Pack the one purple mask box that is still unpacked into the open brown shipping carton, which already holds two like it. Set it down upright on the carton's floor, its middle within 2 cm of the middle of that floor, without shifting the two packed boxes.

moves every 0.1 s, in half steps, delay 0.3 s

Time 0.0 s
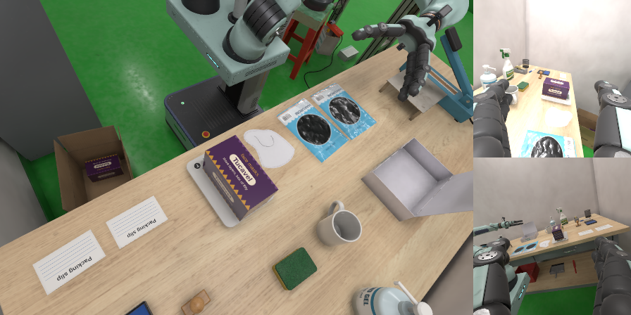C561 R411596441569507427432540439152t500408677i515590678m485590678e422550544 L606590370428516432430478568152t500592677i515409678m485409678e620573498

hold
L492502494500502500500t500496500i500504500m500504500
L480508486502506499500t500493500i500508500m500508500
L460514472509508497500t500490500i500510500m500510500
L438520458519506493500t500490500i500510500m500510500
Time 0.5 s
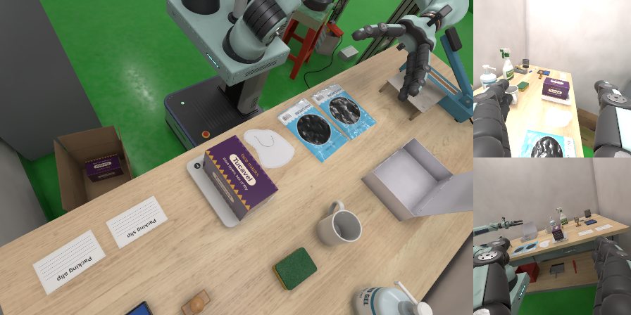C561 R411596441569507427432540439152t500408677i515590678m485590678e422550544 L606590370428516432430478568152t500592677i515409678m485409678e620573498

L429520455526500491500t500491500i500510500m500510500
L435518460531492487500t500493500i500504500m500504500
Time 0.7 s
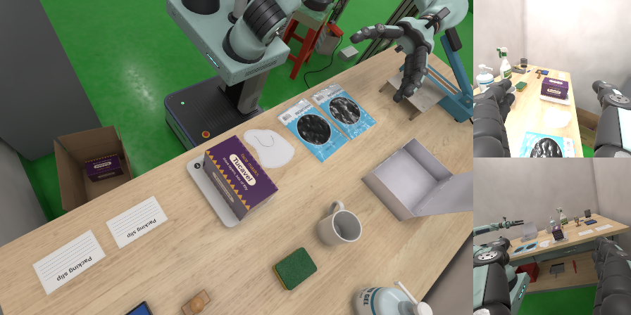C561 R411596441568507427432540439152t500408677i515590678m485590678e422550544 L603591368427517434432477570148t500587677i515416678m485416678e621572496

L443516465533486484500t500494500i500504500m500504500
L445516466531484485500t500502500
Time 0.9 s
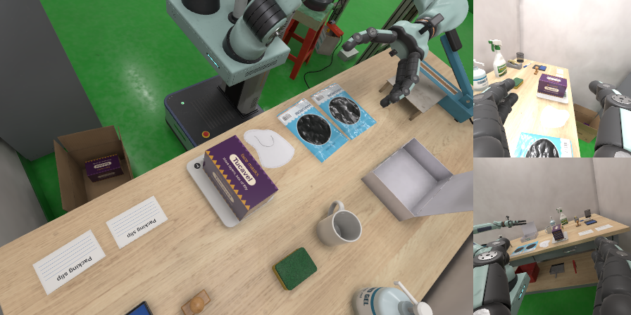C561 R411596441568507427432540439152t500408677i515590678m485590678e422550544 L594594362426527438432472568132t500579677i515424678m485424678e617564489

L445516466531484485500t500491502i500512501m500512501
L447516466528482484500t500502500i500501500m500502500
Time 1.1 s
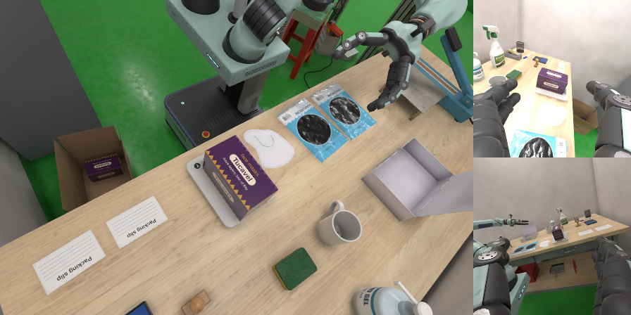C561 R411596441568507427432540439152t500408677i515590678m485590678e422550544 L589596359430536438429469563128t500575677i515425678m485425678e612559486

L448516468528480484500t500498499i500500499
L448514468526478484500t500493500i500505500m500504500
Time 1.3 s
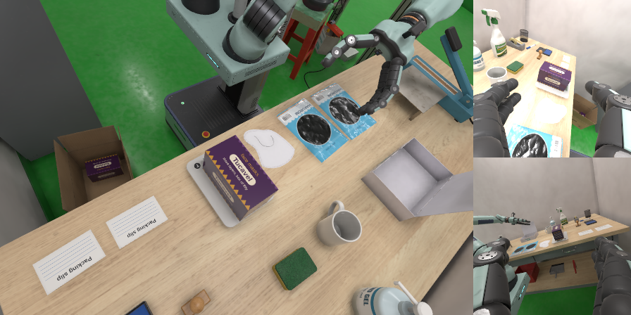C561 R411596441568507427432540439152t500408677i515590678m485590678e422550544 L583598356436547439423467555126t500575677i515427678m485427678e603550482

L449514470526478484500t500500499i500498499m500498499
L451516469526478482500
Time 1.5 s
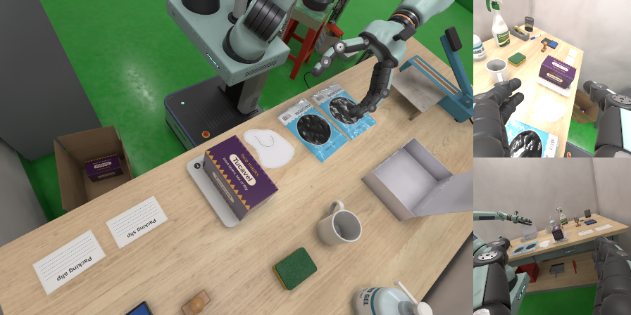C561 R411596441568507427431540439152t500408677i515590678m485590678e422550544 L576600351446560441416467543120t500573678i515430679m485431679e589540475

L453514470524476483500
L451512471522474486500i500498500
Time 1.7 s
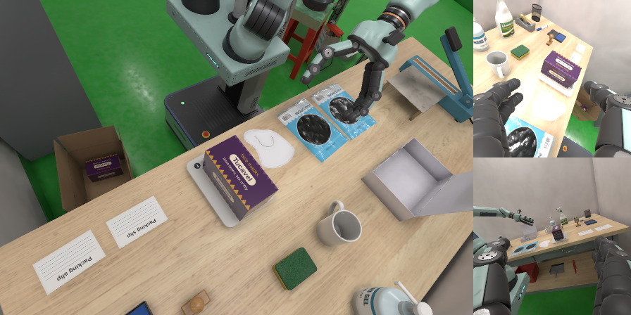C561 R411596441568507427431540439152t500408677i515590678m485590678e422550544 L572602349453567443412468535114t500569678i515433678m485432679e584538473

L454512472522474486500m500499500
L454512472522474486500
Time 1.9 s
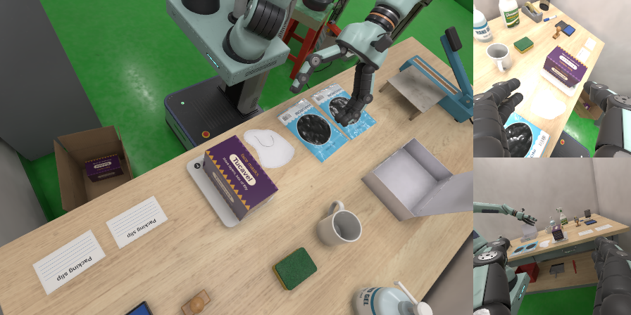C561 R411596441568507427431540439152t500408677i515590678m485590678e422550544 L567604345462575446407471525120t500572677i515430678m485430678e576534469

L456512471522474486500
L456512471521472488500
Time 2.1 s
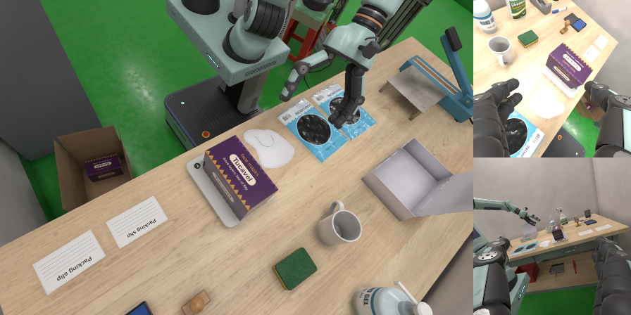C561 R411596441568507427431540439152t500408677i515590678m485590678e422550544 L562605343472581449404475513122t500573677i515429678m485429678e569532465

L456512473521470488500
L456512473521470488500
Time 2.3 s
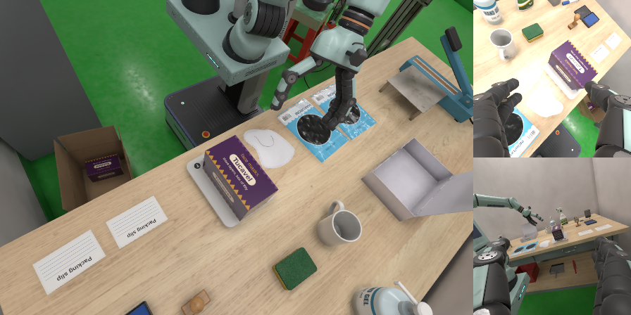C561 R411596441568507427431540439152t500408677i515590678m485590678e422550544 L558607340481587454402480501122t500573677i515428678m485429678e563531460

L455514469521470488500
L450516467519470489500
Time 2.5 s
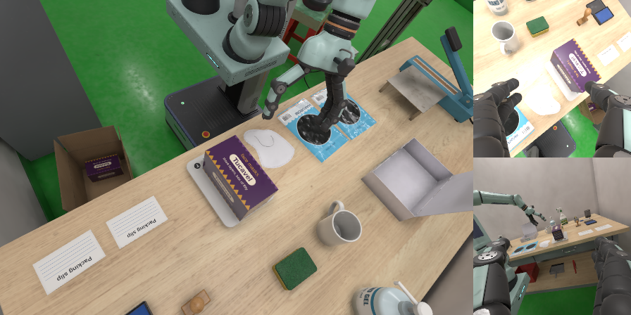C561 R411596441568507427431540439152t500408677i515590678m485590678e422550544 L553609337490591460402485489122t500573677i515429678m485429678e559531454

L447518464514470493500
L442520461509472495500
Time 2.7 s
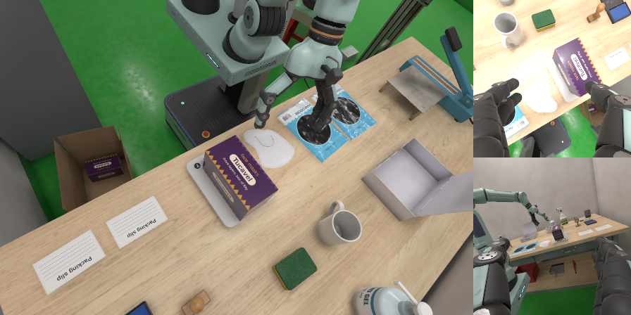C561 R411596441568507427431540439152t500408677i515590678m485590678e422550544 L549610334499594467403491477122t500573677i515429678m485429678e557531447

L437522461505474496500
L434524458502474499500
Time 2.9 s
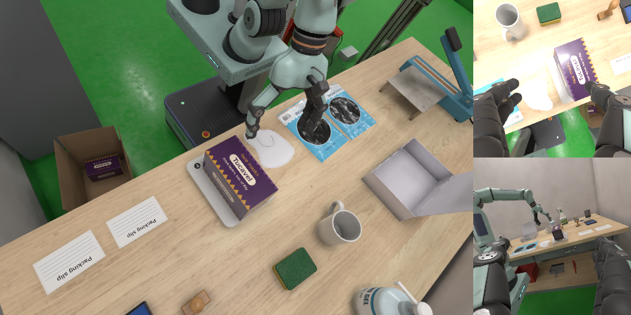C561 R411596441568507427431540439152t500408677i515590678m485590678e422550544 L544612331506596474406497466122t500573677i515429678m485429678e558532437

L436524457500476500500
L450518467498482501500
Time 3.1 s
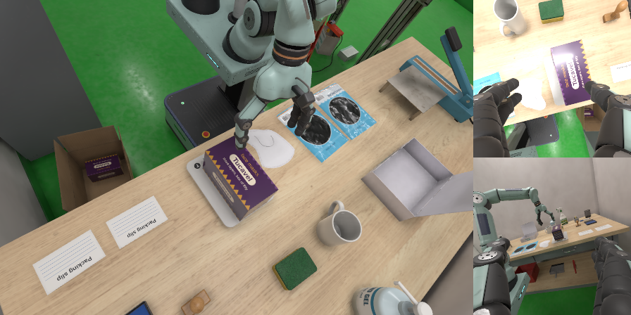C561 R411596441568507427431540439152t500408677i515590678m485590678e422550544 L537614327510597478410500456122t500573677i515429678m485429678e562536427

L469512479498490501500
L487504494
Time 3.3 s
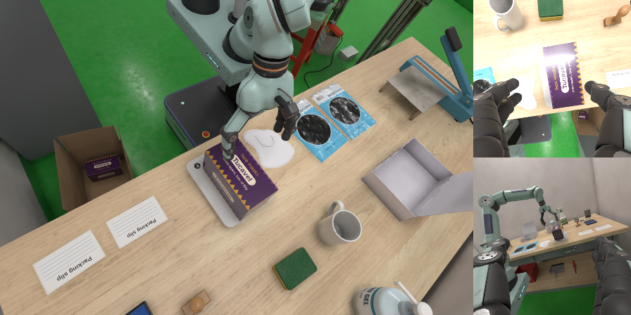C561 R411596441568507427431540439152t500408677i515590678m485590678e422550544 L530617323513597480415500448122t500573677i515429678m485429678e565541416

L497500499500498500500
hold
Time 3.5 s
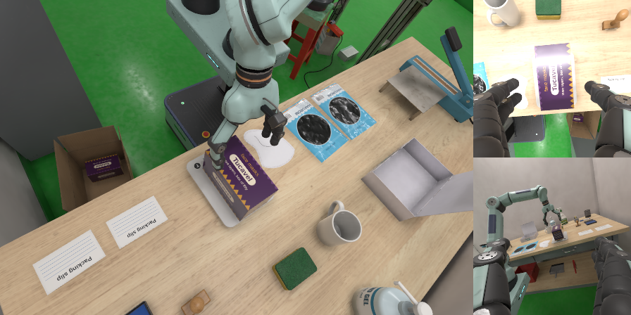C561 R411597441568507427432540439152t500408677i515590678m485590678e422550544 L525619319514597480418500443122t500573677i515429678m485429678e566545407

hold
L503516497t500498500i500502500m500502500
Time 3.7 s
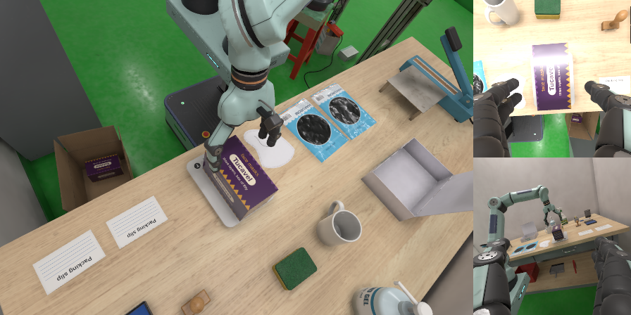C561 R411596441568507427432540439152t500408677i515590678m485590678e422550544 L524619319514597481419500442122t500573677i515429678m485429678e566547405

L504534494t500494500i500505500m500506500
L507554491i500505500
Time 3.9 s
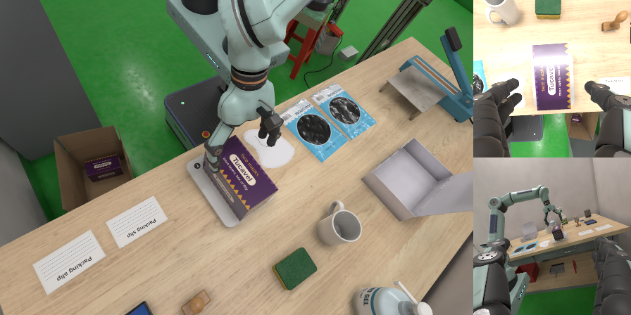C561 R411596441568507427432540439152t500408677i515590678m485590678e422550544 L524619319514597481419500441122t500573677i515429678m485429678e566547405

L509566488i500505500m500506500
L507562489i500505500m500504500
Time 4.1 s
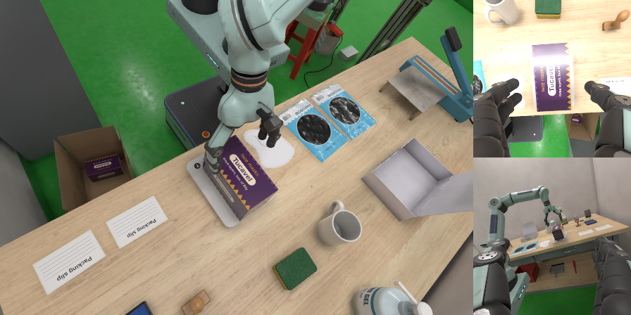C561 R411596441569507428432540439152t500408677i515590678m485590678e422550544 L525621318514597481419500441120t500572677i515429678m485429678e566547405

L506548492t500499500
L504532494t500498500e510510488
